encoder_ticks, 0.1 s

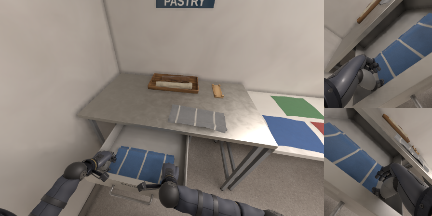R joints 32 15 -85 107 -9 -87 80, 392 48 783, 11 1 -99, 99 11 11, 28, tips 15 26 124, 21 69 125, 4 69 125, -12 68 122, -28 71 109. L joints -26 29 11 118 30 -51 0, 392 349 783, 11 0 -99, -99 8 -11, 28, tips 15 -26 124, 21 -69 125, 4 -68 125, -12 -69 121, -28 -71 109. Torso joints 729. Base. Head 11 40. Camera 133 17 1451, 75 15 -64, 20 -98 0
2413,2217,1083,3269,1944,1057,2958,28,15,26,124,21,69,125,4,69,125,-12,68,122,-28,71,109,1747,2374,2176,3396,2393,1472,2050,28,15,-26,124,21,-69,125,4,-68,125,-12,-69,121,-28,-71,109,729,0,0,2048,2178,2504

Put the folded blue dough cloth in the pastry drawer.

2421,2216,1096,3304,1957,1022,2940,29,15,25,124,21,69,126,4,69,125,-13,68,122,-27,70,109,1742,2386,2193,3433,2401,1437,2066,28,15,-25,124,21,-69,125,4,-68,125,-13,-69,122,-27,-71,109,729,0,0,2048,2177,2504
